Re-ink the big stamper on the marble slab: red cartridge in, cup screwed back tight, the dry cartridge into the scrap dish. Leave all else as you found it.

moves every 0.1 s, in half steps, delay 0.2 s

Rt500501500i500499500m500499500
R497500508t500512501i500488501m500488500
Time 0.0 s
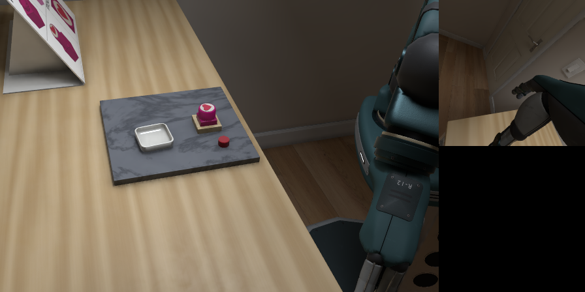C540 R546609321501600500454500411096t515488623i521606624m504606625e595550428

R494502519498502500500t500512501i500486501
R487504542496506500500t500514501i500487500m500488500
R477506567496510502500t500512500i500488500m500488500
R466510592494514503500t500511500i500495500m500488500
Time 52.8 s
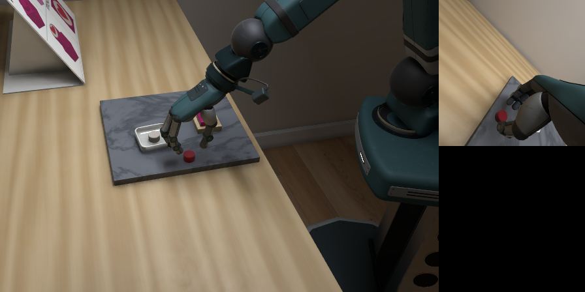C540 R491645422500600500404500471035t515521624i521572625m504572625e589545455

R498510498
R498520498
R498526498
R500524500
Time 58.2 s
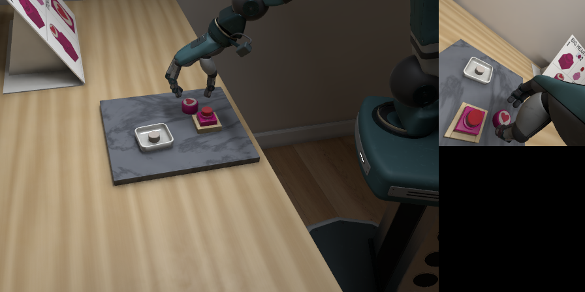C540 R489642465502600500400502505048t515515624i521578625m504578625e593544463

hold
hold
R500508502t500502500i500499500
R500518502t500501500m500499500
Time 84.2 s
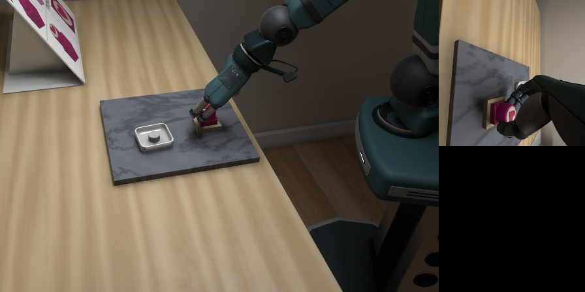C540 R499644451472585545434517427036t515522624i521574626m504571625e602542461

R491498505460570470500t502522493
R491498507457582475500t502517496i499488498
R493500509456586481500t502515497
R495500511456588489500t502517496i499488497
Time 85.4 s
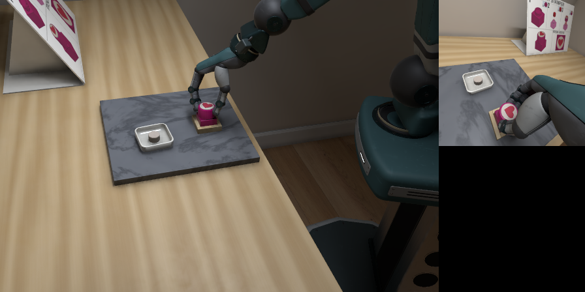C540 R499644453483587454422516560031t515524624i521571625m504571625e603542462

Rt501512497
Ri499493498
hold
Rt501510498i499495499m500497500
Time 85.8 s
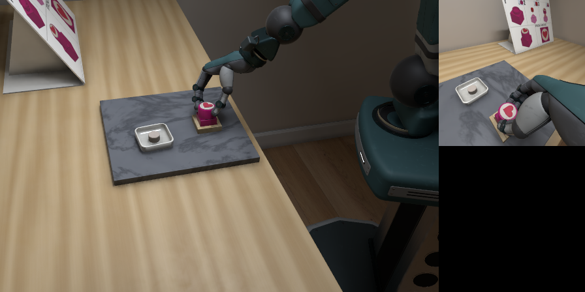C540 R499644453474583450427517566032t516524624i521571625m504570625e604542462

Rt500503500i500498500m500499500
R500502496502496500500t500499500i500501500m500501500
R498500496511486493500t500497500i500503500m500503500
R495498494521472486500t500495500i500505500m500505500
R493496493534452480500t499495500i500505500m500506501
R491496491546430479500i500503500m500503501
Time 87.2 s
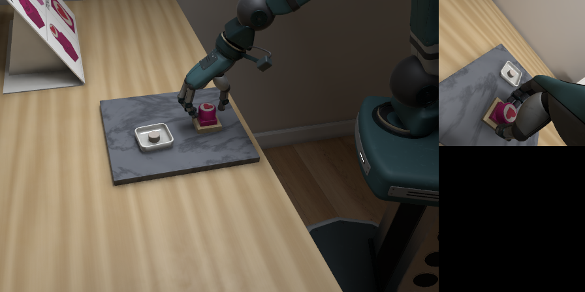C540 R499644452504597522408512463045t515517625i521577625m504576626e598543461

R511504495538442530500
R508504497527462525500
R504502498514482515500
hold
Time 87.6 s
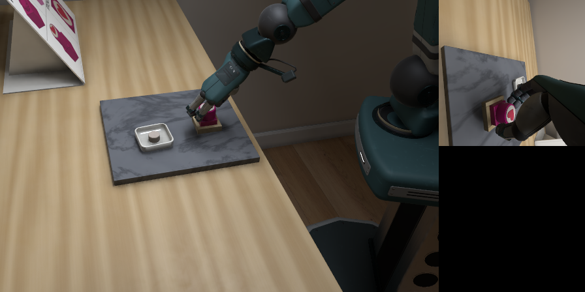C540 R499644451468584544433512427044t515517625i521577625m504576626e604542461

R500500500500500500500
hold
Rt500505500i500495500m500495500
hold
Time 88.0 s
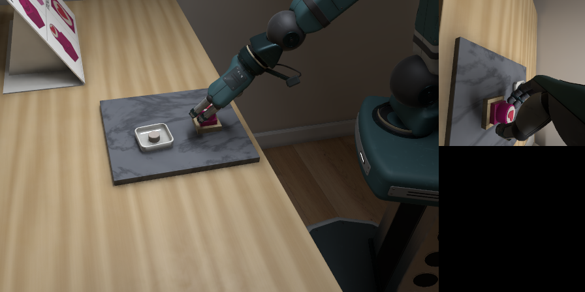C540 R499644451462581545436512424044t515517625i521577625m504576626e604542461

Rt500505500i500495500m500494500
Rt500501500i500499500m500499500
R500500500498502498500t500507498i499494499m500498499
R498500500491512491500t501515496i499490497m500496498
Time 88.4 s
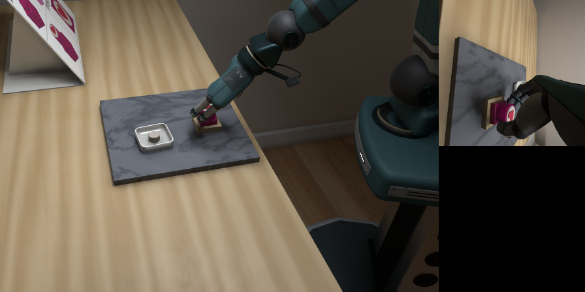C540 R499644451462581545436512424035t515522625i521574626m504571626e604542461

R494498501482526482500t501518496i499487497m500495498
R490496503467548474500t501515497i500490498
R489496505456568469500t501516496i500489498m500494499
R491498509452578471500t502515496
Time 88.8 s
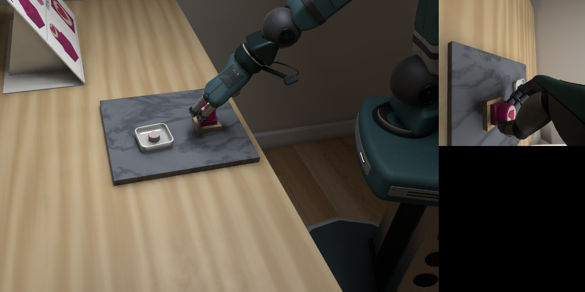C540 R499644451476588541427511432031t515524624i521571625m504570625e601542461

R491498509453584479500t502514497i500490498m500495499
R495500511452586487500
R497500512451588495500t502515497
R501502512450586504500t502516496
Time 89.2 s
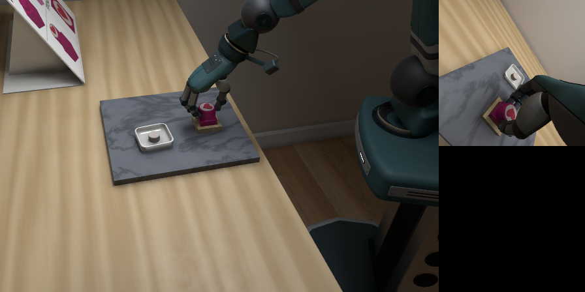C540 R498644452509599511403511479031t515524624i521570625m504570625e597543461

R503504512449584510500
R507506509448582518500t501514496i499492498
R509506509447576526500
R509506507457556527500t501513497
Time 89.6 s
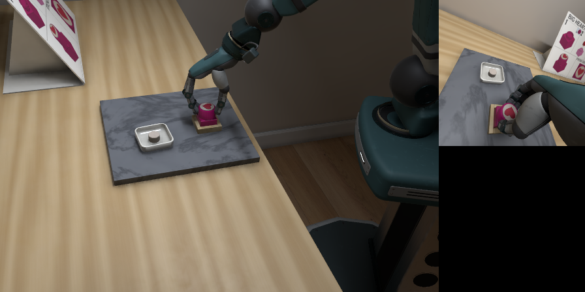C540 R498644452499596470408511537031t515524624i522570625m504570624e601542462

R509506505468536522500t501514497
R504504502483518512500t501515497i499491498
Rt501516496
hold
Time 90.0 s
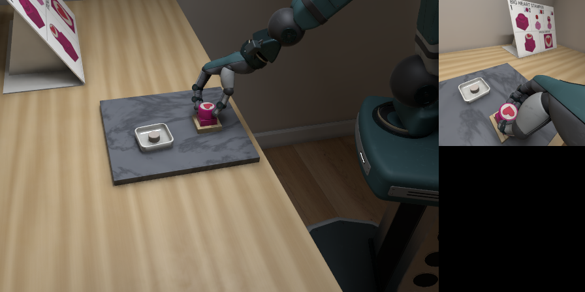C540 R499644453469581451425511565031t516524624i521570625m504570624e605542462

R500502498500500500500
hold
Rt500512498i500494499m501497500
Rt500504499i500498499m500499500
R500502498502496500500t500499500i500501500m500501500
R498502496511488493500t500497500i500503500m500503500
R495500494522474483500t500495500i500505500m500505500
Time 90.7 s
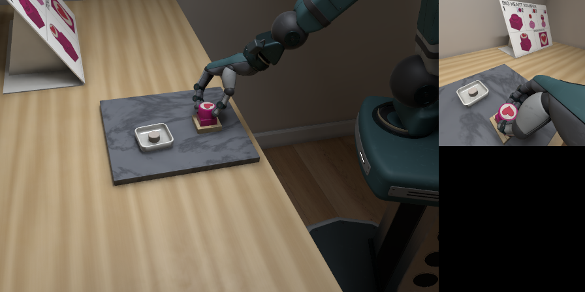C540 R499644453468581450426512566032t516523624i522570625m504570624e605542462

R491496491537452476500
R491494491549434472500t500498500m500502500
R493494489552422478500t500499500
R495496489551416486500i500501500m500501501
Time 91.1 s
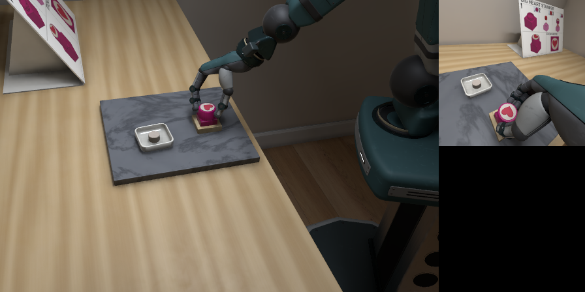C540 R498644453491593463413510548042t516518624i522575625m504575624e601542462

R499498488550414494500
R500500486548412501500m500501501
R505500487547412509500
R507500489548414515500
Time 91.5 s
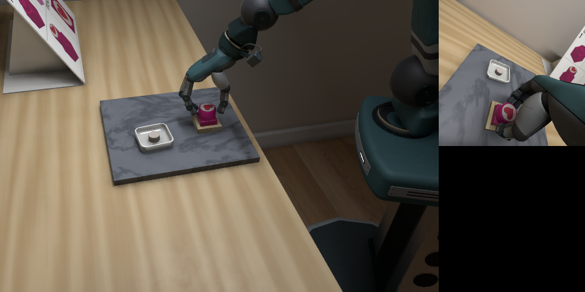C540 R498644452511599502401511492043t516518624i522576625m504576625e597543461

R511502491547418525500
R511504491546426531500
R511504493538442530500
R508504497527462523500
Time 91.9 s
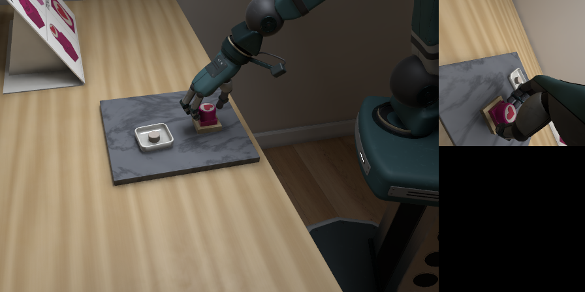C540 R499644452485592537421511440043t516518624i522576625m504576625e601542461

R504502500514480515500
hold
hold
hold
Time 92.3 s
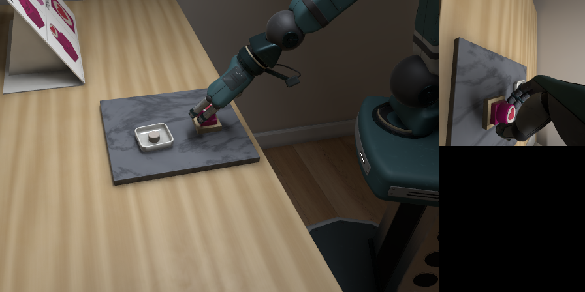C540 R499644451461581545436512424043t516518624i522576625m504576625e604542461

Rt499505500i500495500m500495500
R500500500500500498500
Ri500495500m500495500
R500500500498504498500t500504500i499500500m500496500
R498500500491512491500t501505499i499496499m500498499
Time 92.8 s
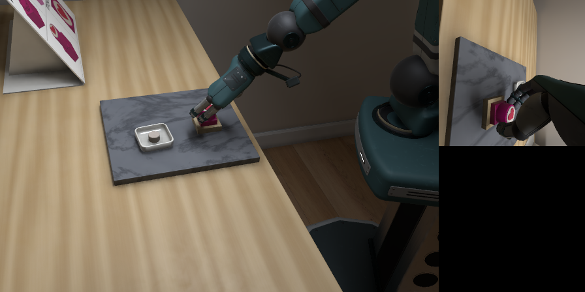C540 R499644451462581545436512424036t515521624i521574626m504572625e604542461

R494498501482526482500t501514497i499490498m501496498
R490496503467548472500t502518495i500487497m501495498
R491496505456568469500
R491498509453578473500m500493499
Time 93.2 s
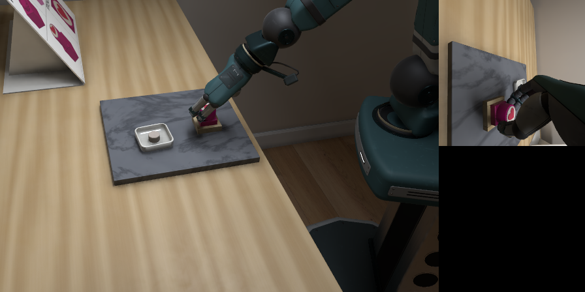C540 R499644451476588541427511432032t515524624i521571625m504570625e601542461

R493498509453582479500t502517496i500488498
R495500511452586487500t502519495i499487497m500492498
R497502512451588495500t502520495i499486497
R501502512450586504500i499488497
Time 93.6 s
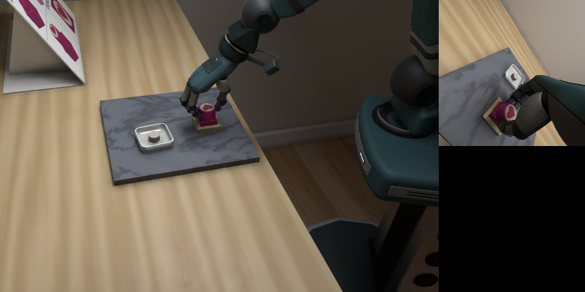C540 R499644451509599511403511479031t515524624i521570625m504570625e597543461

R503504512449586510500t501518496i500489497m500494499
R507506509448582518500t501516496i500491497m500495499
R509508509449574526500t501515497i500492498
R509506507457558527500t501514497m501496500
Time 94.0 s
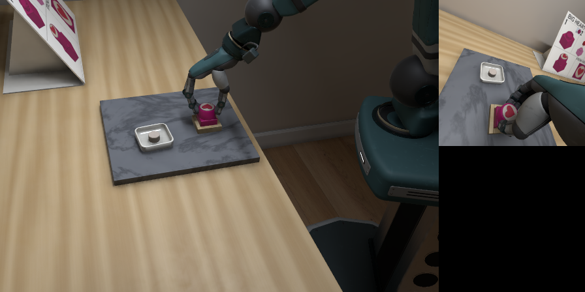C540 R498644452499595470408511537030t515524624i521569625m504569624e601542462

R509506505468538522500i499493499
R504506502483518512500
R502504500494506505500t500513497i499493498
hold
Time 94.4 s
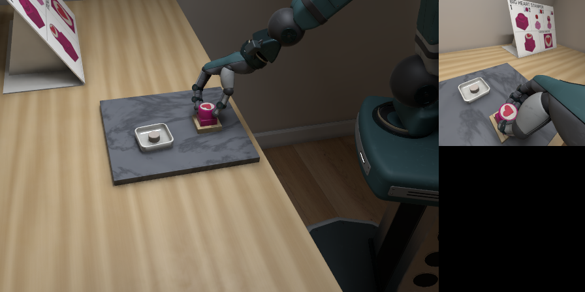C540 R499644453469581451425511565031t515524624i522570626m504570625e605542462

Rt500512497i499494498
Rt500509498i500496499m500497500
Rt500503500i500498500m500499500
R500502496502496500500t500499500i500501500m500501500
R498502496511486491500t500497500i500503500m500503500
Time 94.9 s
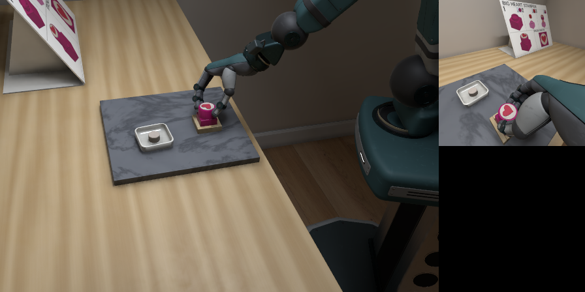C540 R499644453468581450426512566032t516523624i522570625m504570625e605542462

R495500494524472483500t500496500i500505500m500505500
R491496491541448475500t500495500i500506500m500506500
R491494489551428474500t500497500i499503500m500504500
R493494489556416478500
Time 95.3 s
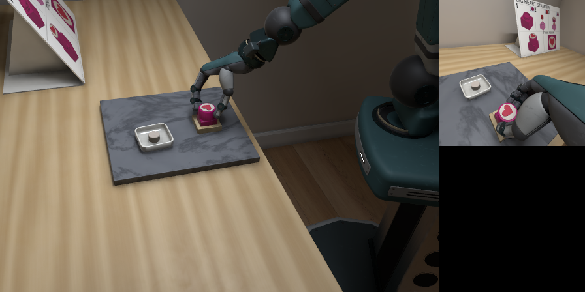C540 R499644453487591460415510551041t516518624i522575625m504575625e602542462

R497496488553412486500
R498498486552410496500
R502500486551408504500
R507500487550410512500
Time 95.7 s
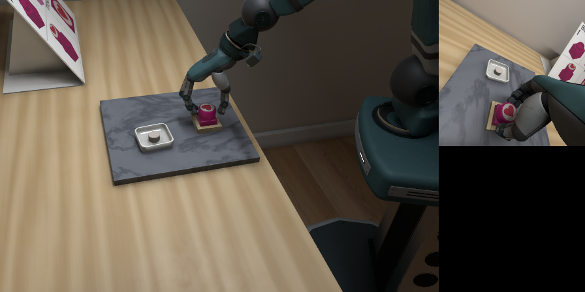C540 R498644452511599500401511495044t516517624i521576625m504577625e597543461

R509500489548414517500
R509500491540432520500
R505502493528452517500
R504502498515476510500
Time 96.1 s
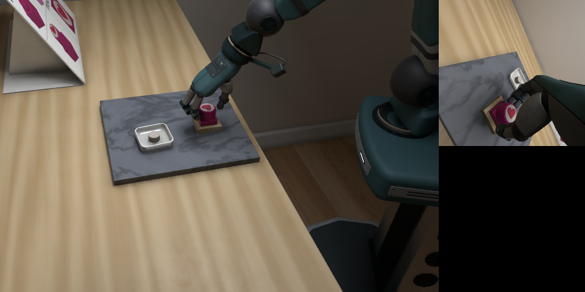C540 R499644451489593535419512443044t516517624i521576625m504577625e600542461

R502502500504492504500
hold
hold
Rt500506500i500495500m500496501
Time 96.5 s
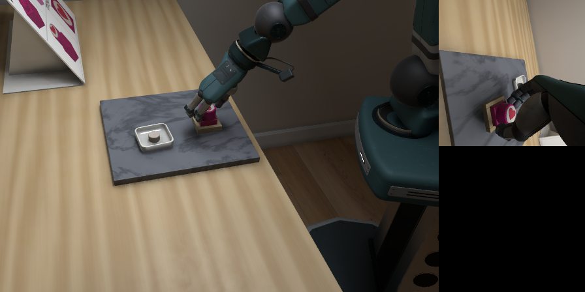C540 R499644451480590540425512435044t516517624i521576625m504577625e601542461

hold
R500498500i500495500m500495500
R498498500498504498500t499504500i500495500m500494500
R496498500489518493500t500505499i500496499m500498499
R494498503478536486500t501516496i500489497m500496498
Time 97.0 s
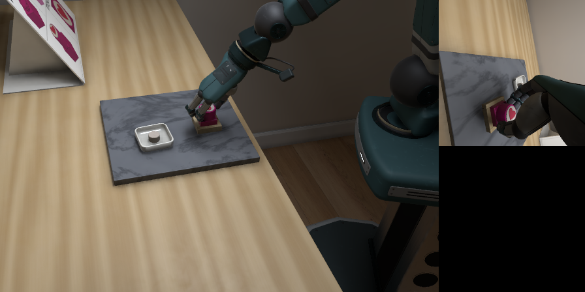C540 R499644451481590539425512435035t515522625i521572626m504571625e601542461

R493498507464560480500t503526492i500484495m500494497
R491498509453582479500m500493498
R493500511448592486500t503525492i499483495m501491498
R497500512447594494500
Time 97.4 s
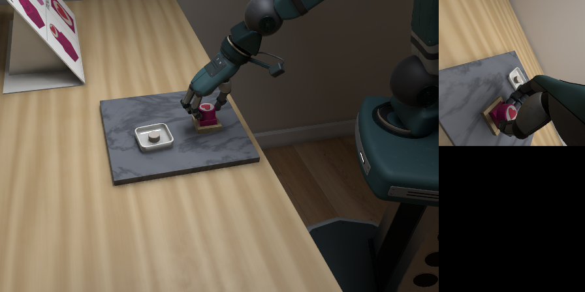C540 R499644451505598518406511468030t515525624i522570625m504571624e597543461

R502502514446594502500t503524493
R504504514447590510500t504523493i499485496m500492498
R505504511455574513500t505521494i499487497
R505504509465552514500t507519495i498488497
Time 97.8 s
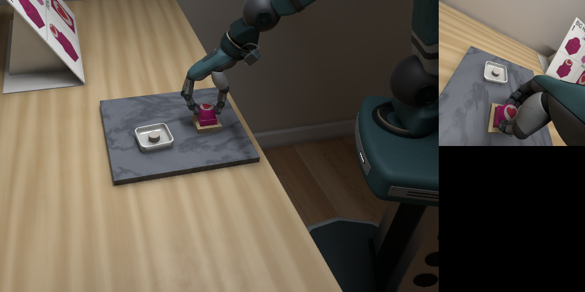C540 R498644452502597475405510531030t512525624i522569625m505571624e599542462

R505504507481528508500t510517496i498490497m500492498
Rt512516497i498491498m500492499
Rt513514497i498492498
R503504506500502500500t514514497
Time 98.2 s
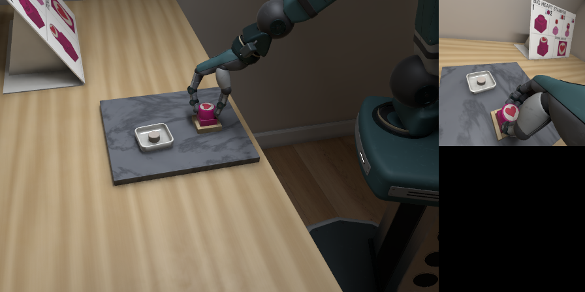C540 R498644452489591461414511550030t509525623i522569625m505572625e602542462

Rt514514497m499493498
Rt508513497
R503502506t504510498i499494498m500495499
Rt501504499i500498499m500498500
Rt499499500i500501500m500501500
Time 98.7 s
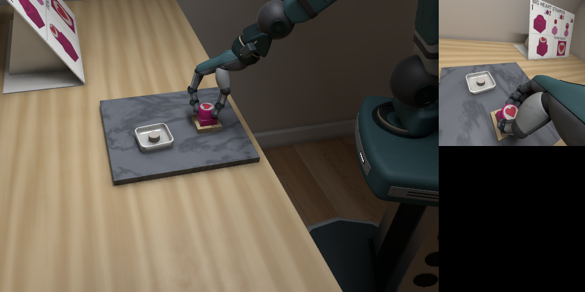C540 R498644452488591461415511551031t517524624i522568625m504572625e602542462

Rt499497500i500504500m500503500
R502500504500502500500t499495500i500505500m500505500
R502486502t499483500i499519500m500516500
R500466502502498502500t499477500i499524500m500519501
R500442500509488505500t500482500i499518500m500515500
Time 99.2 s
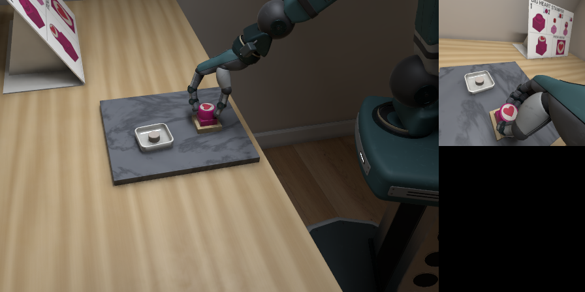C540 R498643453488591460415511552046t516517624i522577626m504579625e603542462

R502424498517476510500t500491500
R501412494533460520500i500501500
R503412492543448527500
R505416489547448527500
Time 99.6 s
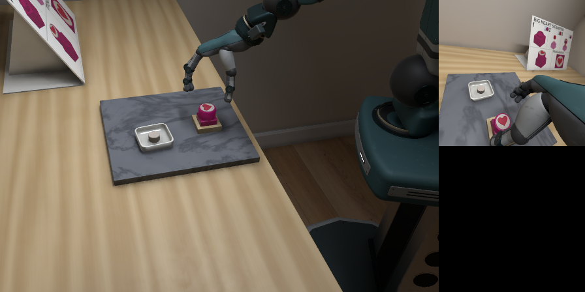C540 R499628453486595471407498537080t515499624i521595626m504594625e613541462

R505422489545454525500
R503442492535466520500
R501464494522478514500
R500484496511490507500
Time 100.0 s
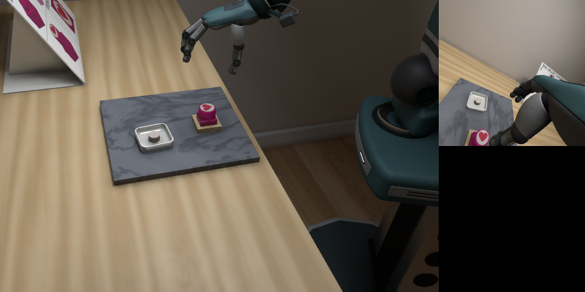C540 R499612452474596495403474500080t515499624i521595626m504594625e624542463

R500494498
hold
hold
hold
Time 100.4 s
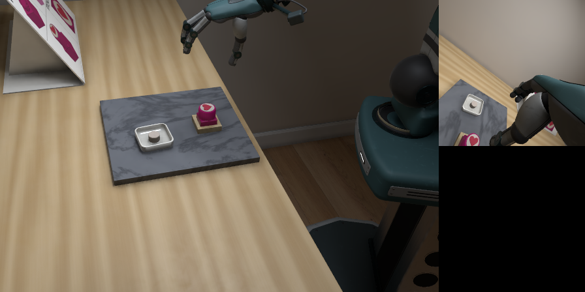C540 R499610452471596498404471494080t515499624i521595626m504594625e626542463

hold
hold
hold
hold
